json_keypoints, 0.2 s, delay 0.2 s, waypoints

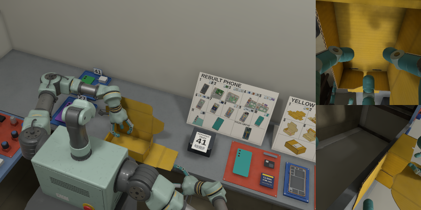R 316 -258 809, 17 88 -45, 24 41 88, 139, tips 0 -79 147, 67 39 147, -66 38 147. L 435 47 907, 0 -21 -98, 82 56 -12, 45, tips 0 31 146, 26 -15 146, -27 -15 146. Base. Camera -510 -423 2151, 68 21 -71, 35 -93 6
{"right": {"points": [295.8, -363.1, 863.3, 296.4, -290.5, 739.1, 335.0, -225.5, 878.7], "thumb": [0.0, -78.7, 146.9], "index": [67.0, 38.8, 146.7], "middle": [-65.9, 37.6, 146.8]}, "left": {"points": [434.9, 72.0, 1024.3, 462.0, 64.9, 903.2, 408.5, 28.7, 910.9], "thumb": [0.0, 30.8, 146.4], "index": [26.2, -15.4, 146.3], "middle": [-26.6, -14.9, 146.3]}, "base": [0.0, 0.0, 0.000]}

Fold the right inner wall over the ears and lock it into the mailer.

{"right": {"points": [298.7, -347.5, 820.8, 300.6, -272.6, 701.6, 336.2, -212.2, 831.0], "thumb": [0.0, -72.8, 146.9], "index": [62.0, 36.2, 146.8], "middle": [-61.3, 35.3, 146.8]}, "left": {"points": [435.4, 62.0, 959.0, 463.9, 53.0, 838.2, 408.1, 18.7, 845.6], "thumb": [0.0, 31.2, 146.5], "index": [27.6, -15.9, 146.5], "middle": [-27.2, -15.7, 146.6]}, "base": [0.2, 0.1, 0.001]}
